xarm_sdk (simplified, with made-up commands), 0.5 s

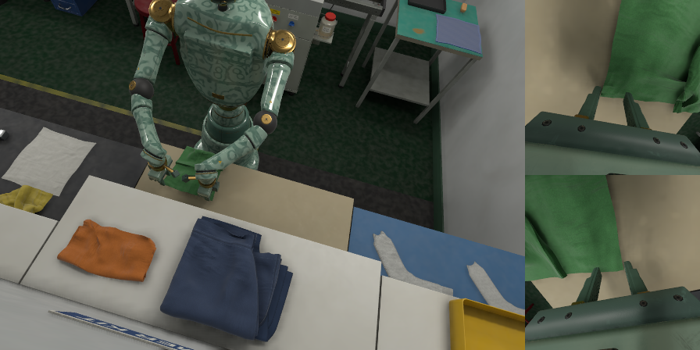R 578 -96 34, 0 1 -100, 100 -5 0, 41. L 587 110 33, 0 0 -100, -100 0 0, 41. Base. Camera 1037 349 1198, -46 -3 -89, -26 96 10
right.set_servo_cartesian([578.2, -95.6, 33.5, 180.0, -0.3, 87.4])
right.set_gripper_position(320)
left.set_servo_cartesian([586.7, 109.8, 33.0, 179.8, 0.1, -90.0])
left.set_gripper_position(319)
base.move(0.0, 0.0, 0.0)

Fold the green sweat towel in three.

right.set_servo_cartesian([579.8, -94.6, 18.9, 179.6, -0.4, 86.5])
left.set_servo_cartesian([591.2, 109.8, 18.5, 180.0, 0.2, -90.0])
base.move(-0.2, 0.0, 0.0)
